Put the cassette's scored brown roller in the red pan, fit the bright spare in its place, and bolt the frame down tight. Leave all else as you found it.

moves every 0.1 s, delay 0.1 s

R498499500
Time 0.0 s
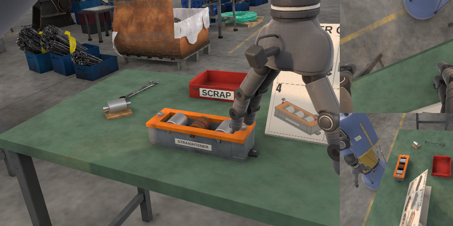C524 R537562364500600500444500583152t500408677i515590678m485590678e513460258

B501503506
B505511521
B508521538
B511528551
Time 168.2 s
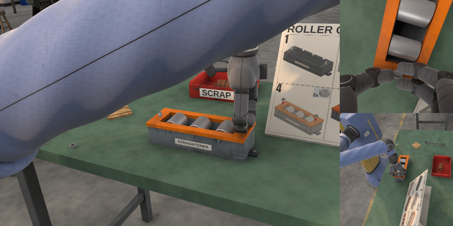C524 R535592430501600500537500593003t500486658i515511660m485511660e543489324

R498500501500548500500e503507500
R499500501500532500500
R499499500500513500500
hold
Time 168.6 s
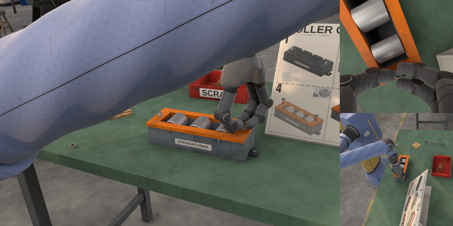C524 R534592430500600500585500553003t500485658i515510660m485511660e543490324

hold
R499499500500498500500t500502499i500498499m500497498e499498500
R499499500500497500500t500501500i500499500m500499500e497493500
R499500500500496500500t500499500i500501500m500502500e496491500
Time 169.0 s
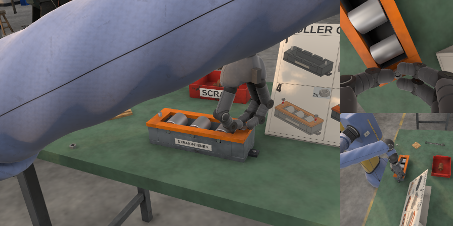C524 R534592430500600500585500552003t500485658i515510660m485511660e543490324

R499499500500496500500t500497500i500503500m500503500e496492500
R499499500500495500500t500496500i500505500m500505500e498496499
R499499500500493500500t500494500i500508500m500506500e500500499
R499499499500486500500i500506500
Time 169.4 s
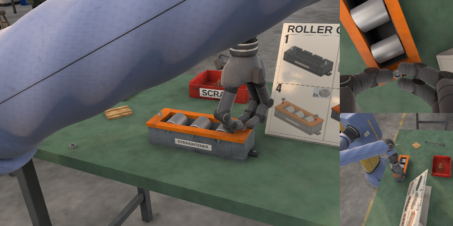C524 R535592431500600500582500557009t500483658i515513660m485514660e541486324

R499498499500477500500t500499500
R499498499500466500500i500501500e499497499
R499498500500457500500
R499498500500453500500e498495500
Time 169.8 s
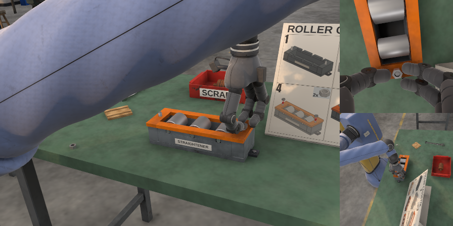C524 R535593430500600500559500580017t500479658i515519660m485518660e541485324

R500499500500452500500
R500499499500452500500e498496499
R500499500501452500500
R500498500501452500500e497495500
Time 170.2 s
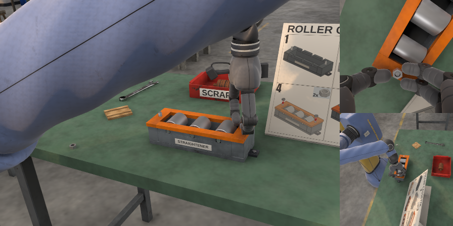C524 R535593430500600499494501600016t500480658i515519660m485518660e540483324

R500498500500452499500
R499498501500452499500
R499499501500452500500e498495502
R500499501500453500500
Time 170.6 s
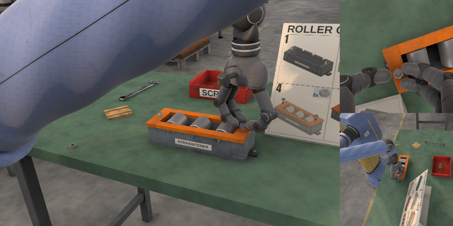C524 R536592430500600500430500572016t500480658i515519660m485518660e539480324

R499498501500453500500
R498498501500452500500
R499498501500451500500
R499499501500451500500
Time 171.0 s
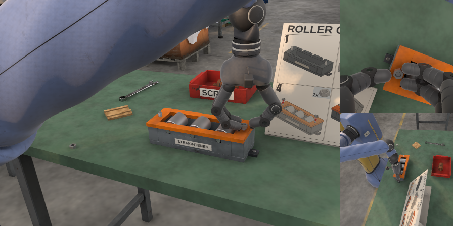C524 R536592431500600500401500510016t500480658i515519660m485518660e538478325

R498499501501450500500
R498499501501450500500e497495501
R498498501500450499500
R497498501500450499500e495492503
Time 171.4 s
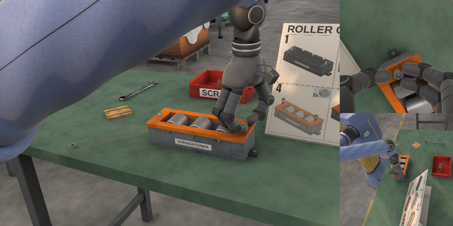C524 R536593431500600500419500441016t500480658i515519660m485518660e537476326

R497498501500450500500
R498498500500450500500e496493502
R498498500501450500500
R497498500501450500500e496493501
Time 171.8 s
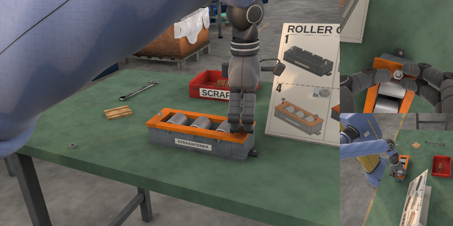C524 R535593431500600499480499402016t500480658i515519660m485518660e535472327

R497499499500450500500
R497498500500450500500
R498498500500451500500e496493502
R499498499500450500500
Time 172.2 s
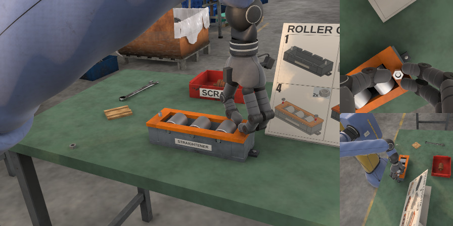C524 R535593432500600500551500414016t500480658i515519660m485518660e533469328

R498498499501451500500e494492501
R498499499500466500500
R498498500500486500500
hold
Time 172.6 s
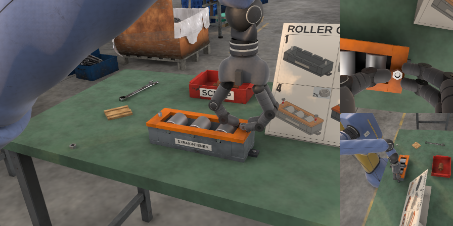C524 R534593431500600500592500462016t500480658i515519660m485518660e530464329

hold
R499499500500502499500t500503501i500497500m500497500e505508498
R499499500500503499500t500505501i500495500m500495500e508511497
R499499500500504500500t500505500i500495500m500495500
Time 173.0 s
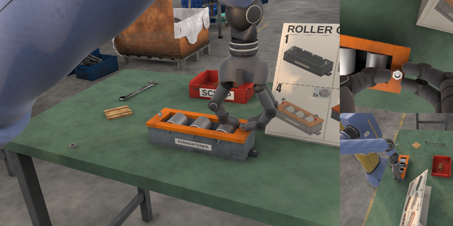C524 R534592431500600500593500464015t500480658i515518660m485518660e530465329

R498498500500506500500t500504500i500495500m500494500
R498499500500513500500t500499500i500495500m500494500
R499499500500521500500i500495500m500500499
R500499501500534500500t500498499i500495500
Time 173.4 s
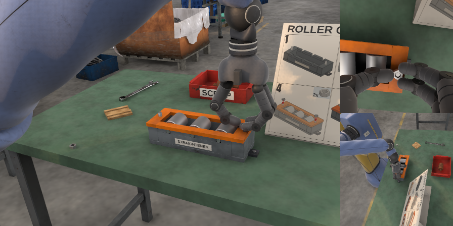C524 R534592431500600500589500453006t500484659i515512660m485512661e532467328

R500499502500545500500t500503498i500500499m500498498e505509499
R499499501500549500500t500505498i500501499m500494498
R499498501500549500500t500507497i500501499m500492497
R500499501500550500500t500505498i500499499e506510499
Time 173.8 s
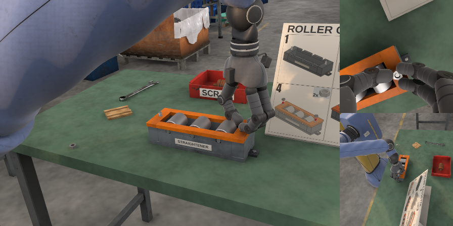C524 R535592431500600500547500412006t500484658i515509659m485514661e534471327

R500499500500551500500
R500499500500550499500i500498499
R500500500499551500500e506510499
R500499500499550500500
